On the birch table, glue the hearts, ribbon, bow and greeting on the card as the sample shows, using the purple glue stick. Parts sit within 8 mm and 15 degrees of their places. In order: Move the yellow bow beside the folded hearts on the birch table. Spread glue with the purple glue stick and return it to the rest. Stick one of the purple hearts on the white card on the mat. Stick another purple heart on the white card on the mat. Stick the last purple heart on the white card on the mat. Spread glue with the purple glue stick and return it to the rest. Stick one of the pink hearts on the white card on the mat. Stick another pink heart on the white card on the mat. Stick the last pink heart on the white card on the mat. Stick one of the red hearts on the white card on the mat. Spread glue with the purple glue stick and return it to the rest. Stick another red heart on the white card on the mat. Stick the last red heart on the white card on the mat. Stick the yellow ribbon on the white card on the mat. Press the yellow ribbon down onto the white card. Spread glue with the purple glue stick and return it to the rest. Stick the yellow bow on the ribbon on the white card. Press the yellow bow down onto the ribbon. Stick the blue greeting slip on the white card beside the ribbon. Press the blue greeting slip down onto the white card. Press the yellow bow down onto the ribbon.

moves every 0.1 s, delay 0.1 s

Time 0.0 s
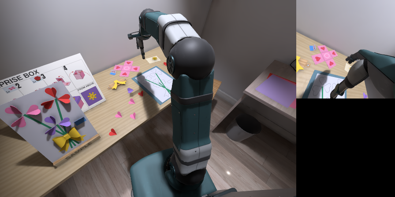C551 R494602421501600500472500596096t515488623i521606624m504606625e528543309

hold
R500499500
R500497500e500497500
R500493500e500493500
R500490500e500489500
R500487500e500486500
R500484500e500483500
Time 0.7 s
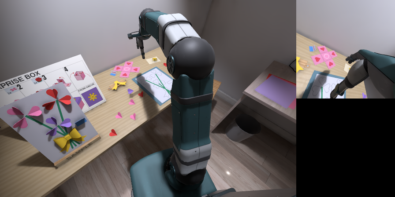C551 R494601421501600500472500596096t515488623i521606624m504606625e528543309

R500480500e500480500
R501477500e500478500
R501474500e500478500
R500473500e500479500
R500476500e500479500
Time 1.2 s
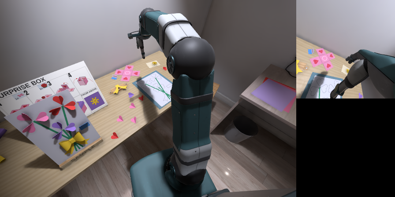C551 R494601421501600500472500596096t515488623i521606624m504606625e528543309

R500478500e500479500
R500479500e500479500
R500480500e500479500
R500480500e500479500
R500479500e500479500
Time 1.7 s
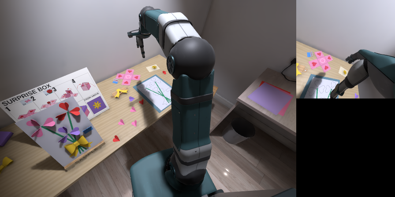C551 R494600421501600500472500596096t515488623i521606624m504606625e528543309

R500480500e500479500
R500479500e500479500
R500479500e500479500
R500479500e500479500
R500478500e500479500
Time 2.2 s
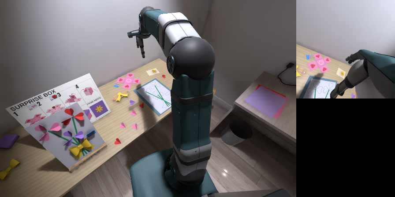C551 R494600421501600500472500596096t515488623i521606624m504606625e528543309

R500479500e500479500
R500479500e500479500
R500480500e500479500
R500480500e500479500
R500480500e500479500
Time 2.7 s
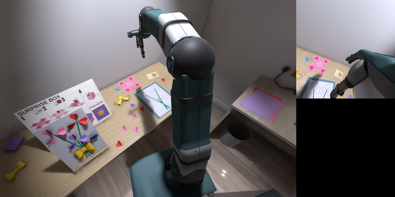C551 R494600421501600500472500596096t515488623i521606624m504606625e528543309

R500478500e500479500
R501478500e500479500
R501479500e500479500
R500480500e500479500
R500480500e500479500
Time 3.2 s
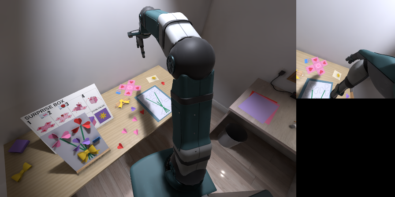C551 R494600421501600500472500596096t515488623i521606624m504606625e528543309

R500479500e500479500
R500479500e500479500
R500478500e500479500
R500478500e500479500
R500478500e500479500
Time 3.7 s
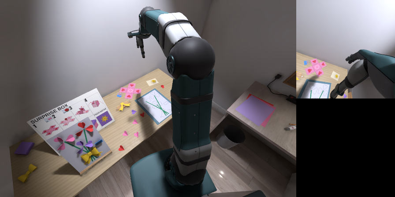C551 R494600421501600500472500596096t515488623i521606624m504606625e528543309

R500479500e500479500
R500480500e500479500
R500481500e500479500
R500479500e500479500
R500478500e500479500
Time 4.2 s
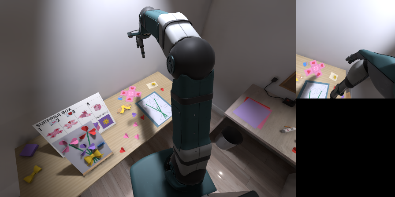C551 R494600421501600500472500596096t515488623i521606624m504606625e528543309

R500479500e500479500
R500479500e500479500
R500480500e500479500
R500481500e500479500
R501483500e500479500
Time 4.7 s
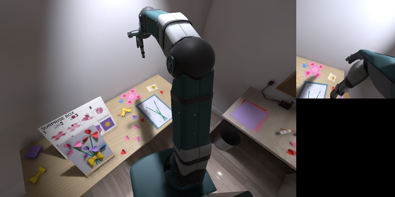C551 R494600421501600500472500596096t515488623i521606624m504606625e528543309

R501486500e500480500
R500489500e500486500
R500493500e500492500
R500496500
hold
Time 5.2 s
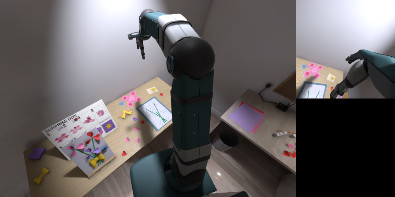C551 R494602421501600500472500596096t515488623i521606624m504606625e528543309

hold
hold
B499500501
B497500507
B493500516
B487500527
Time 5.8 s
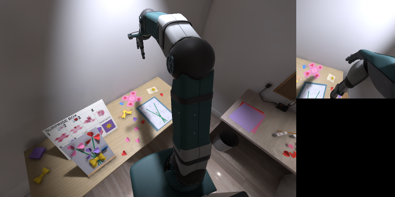C551 R494602421501600500472500596096t515488623i521606624m504606625e528543308

R499499498 B482499537
B478499547
R499499498 B474499555
B470498562
B467498570
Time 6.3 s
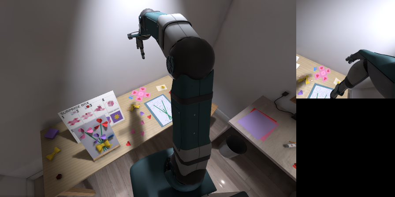C551 R493602421501600500472500596096t515488623i521606624m504606625e528543309

B464498574
R500499499 B462497577
B461497582
B461497582
R500500500 B460497582
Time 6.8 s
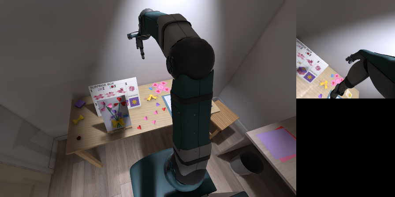C551 R493601421501600500472500596096t515488623i521606624m504606625e528543309

B461497581
B462497579
B464497575
B466498569
B470498561
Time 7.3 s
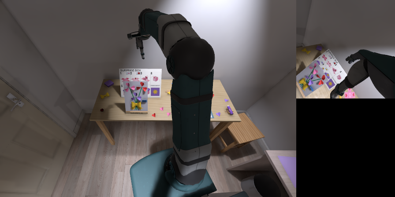C551 R493601421501600500472500596096t515488623i521606624m504606625e528543309

R501500501 B474498555
B478498547
B482499537
R501500501 B486499526
B491499517
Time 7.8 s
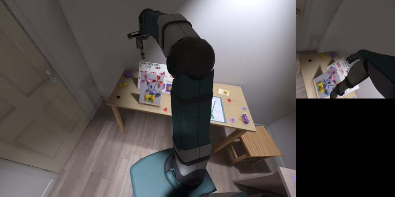C551 R493601421501600500472500596096t515488623i521606624m504606625e528543309

R502501502
B505499502
R500501502 B516499501
B527499503
B538500505
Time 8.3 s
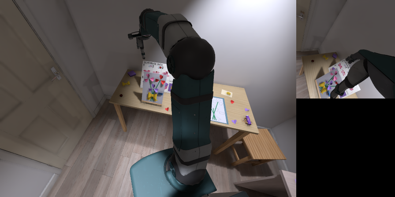C551 R494601421501600501472500596096t515488623i521606624m504606625e528543310

B546500506
B554500504
B561500502
B566500502
B568500502
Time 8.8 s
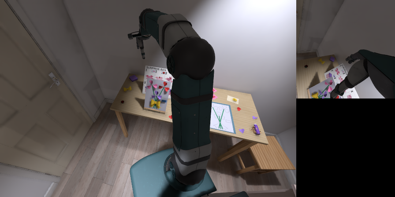C551 R494601421501600500472500596096t515488623i521606624m504606625e528543310

B569500502
B569501502
B566501502
B561501501
B554501500
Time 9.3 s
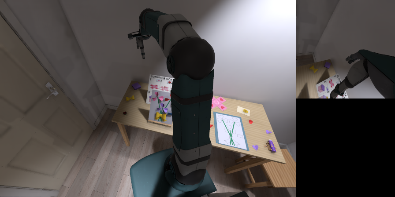C551 R494602421501600500472500596096t515488623i521606624m504606625e528543309

B546501500
B537500499
B527500498
B515500499
hold
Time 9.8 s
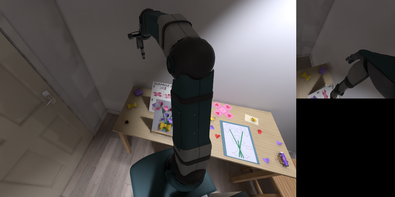C551 R494602421501600500472500596096t515488623i521606624m504606625e529543308

hold
hold
hold
hold
hold
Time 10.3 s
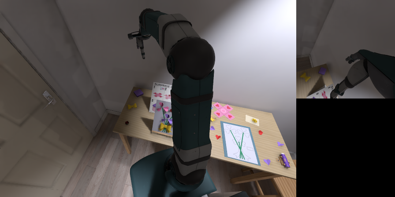C551 R494601421501600500472500596096t515488623i521606624m504606625e528543309

hold
hold
Ri498500500m500487500
Ri496500500m500461491
Ri495500500m501444468
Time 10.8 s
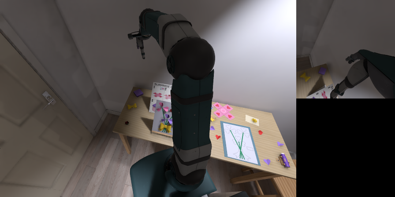C551 R494602421501600500472500596096t515488623i521606624m504603625e528543309

Rm502454454
Ri498500500m502477460
hold
hold
hold
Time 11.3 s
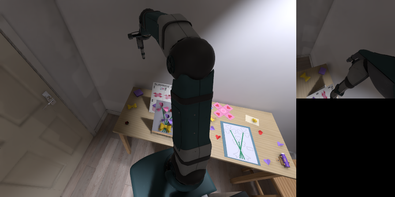C551 R494601421501600500472500596072t515488623i516605624m506544577e528543309

R498506503t500509501i500491501m500500499
R495515508t500511501i500489501
R489534518500500501500t500515501i500486501
R484553526t500513500i500487500
R479571531500501502500t500513500i500487500
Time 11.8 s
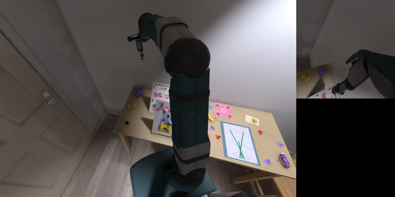C551 R491608425500600500472500596055t515499624i516594625m506544574e527545314

R477581531500501502500t500513500i500488500
R477588526500501502500t500513500i500488500
R479589520500501502500t500511500i500488500
R480591514501501503500t500509500i500494500
R481592508501501503500t500507500i500495500
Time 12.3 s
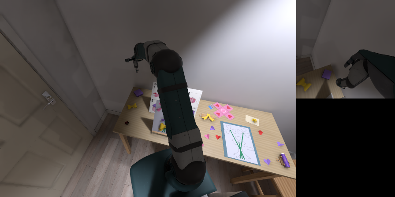C551 R481650438497600498473501596025t515518624i516574625m506544574e518565334

R483594502t500502500i499497500
R486594497500500502500t500499500i499499500
R488594490500501502500t500507498i500492498m500500499
R490592485501501503500t500501500i500499500m500499500
R493589480t501506499i501494499m500500499
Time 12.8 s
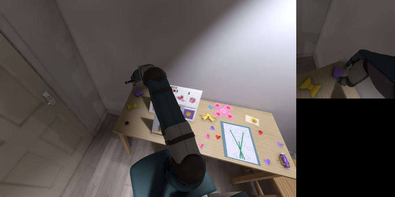C551 R472698439494600497474501597017t515524624i515568625m506544574e511592348

R495581478501500502500t501510498i502490498m500500497
R497563480500501502500t500499500i500502500m500500501
R498542485i499506501
R499521492m500500502
R500507497
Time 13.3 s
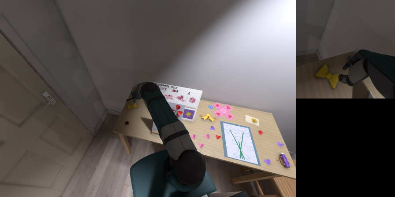C551 R470735429490599497476501597010t515529623i516565625m506543574e507616351

hold
hold
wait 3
R500500500
R499502500
R498503500500500500500
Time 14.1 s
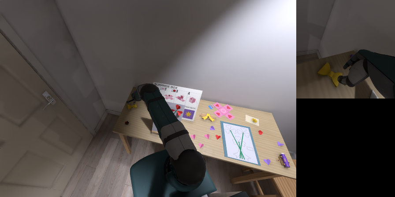C551 R470737428490599497476500597015t515526624i515568625m506543574e507617351

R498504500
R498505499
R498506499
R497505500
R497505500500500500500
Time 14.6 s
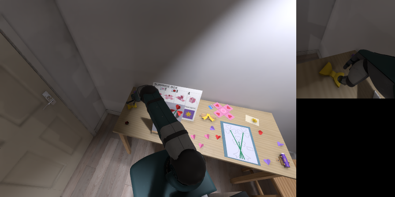C551 R469740428490599497475500597015t515526624i515568625m506543574e506620350

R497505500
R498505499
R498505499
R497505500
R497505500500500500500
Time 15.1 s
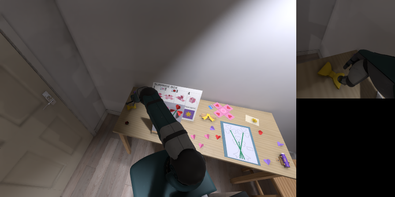C551 R467742428490599497475500597015t515526624i515568625m506543574e506623350

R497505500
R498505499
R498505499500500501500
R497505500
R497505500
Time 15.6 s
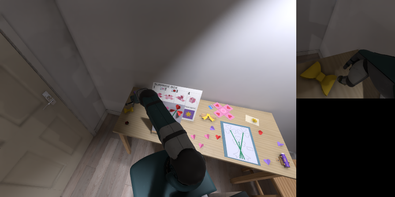C551 R466745428489599497475500597015t515526624i515568625m506543574e505626350

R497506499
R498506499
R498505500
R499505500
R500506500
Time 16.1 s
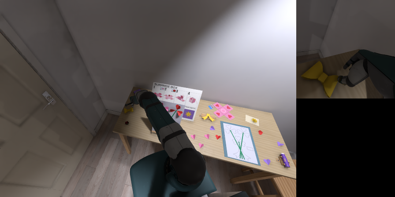C551 R464748428489599497475500597015t515526624i515568625m506543574e505629349

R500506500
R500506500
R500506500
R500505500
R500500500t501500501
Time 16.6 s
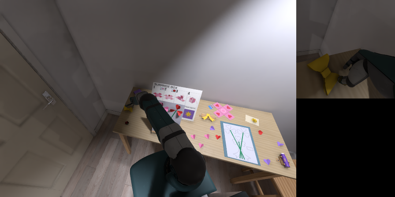C551 R464750428489599497475500597015t514525624i515568625m506543574e505633349

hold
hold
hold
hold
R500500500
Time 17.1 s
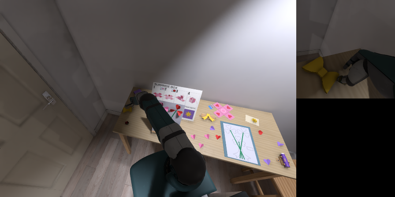C551 R464750428488599497475500597015t515525625i515568625m506543574e505633349

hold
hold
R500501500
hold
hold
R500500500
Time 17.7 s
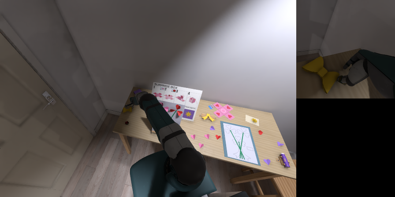C551 R464750428489599497475500597015t515525625i515568625m506543574e505633349

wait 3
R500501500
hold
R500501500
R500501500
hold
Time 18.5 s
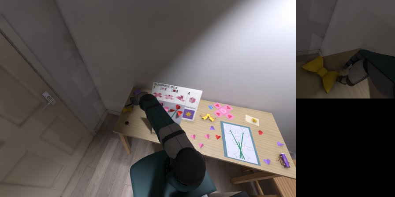C551 R464751428488599497475500597015t515525625i515568625m506543574e505634348

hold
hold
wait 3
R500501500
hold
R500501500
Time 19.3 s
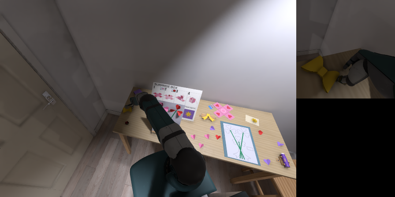C551 R464751428488599497475500597015t515525625i515568625m506543574e505634348

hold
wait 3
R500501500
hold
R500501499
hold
